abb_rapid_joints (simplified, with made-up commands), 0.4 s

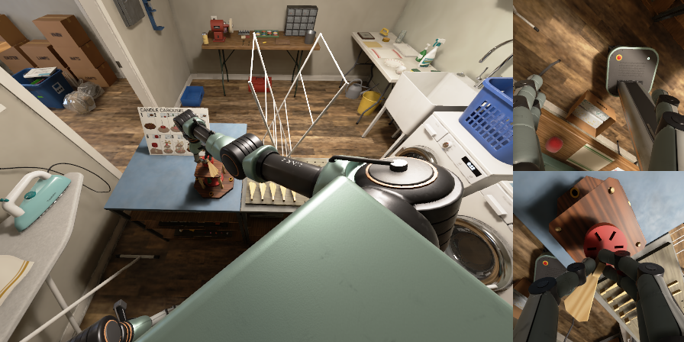R joints 58 -8 25 -9 -83 77, 670 -168 1040, 2 -8 -100, 36 -93 8, 5, tips 0 -12 145, 12 8 146, -12 12 147. L joints -36 5 138 2 -102 92, 226 256 1011, 0 4 -100, -3 -100 -4, 126, tips 0 75 145, 12 -74 147, -12 -74 147. Torso joints 934. Base. Camera 110 -43 1684, 45 -35 -82, -61 -79 0
T_ROB_R: MoveAbsJ [58.0,-8.1,25.1,-9.0,-82.6,76.8], v10, fine, tool0;
T_ROB_R: g_MoveTo 5.0;
T_ROB_R: Set_thumb [0.0,-12.1,145.4];
T_ROB_R: Set_index [11.5,8.0,146.0];
T_ROB_R: Set_middle [-11.5,11.9,146.9];
T_ROB_L: MoveAbsJ [-35.6,4.8,138.4,1.6,-102.4,91.6], v10, fine, tool0;
T_ROB_L: g_MoveTo 126.1;
T_ROB_L: Set_thumb [0.0,75.1,145.4];
T_ROB_L: Set_index [11.5,-74.1,146.5];
T_ROB_L: Set_middle [-11.5,-74.1,146.5];
Set_torso [933.7];
Set_base [0.0,0.0,0.0];

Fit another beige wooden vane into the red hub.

T_ROB_R: MoveAbsJ [57.9,-8.2,25.8,-9.1,-83.2,76.7], v10, fine, tool0;
T_ROB_R: g_MoveTo 10.8;
T_ROB_R: Set_thumb [0.0,-13.6,145.4];
T_ROB_R: Set_index [11.5,12.8,146.5];
T_ROB_R: Set_middle [-11.5,13.4,146.9];
Set_base [0.1,0.1,0.0];
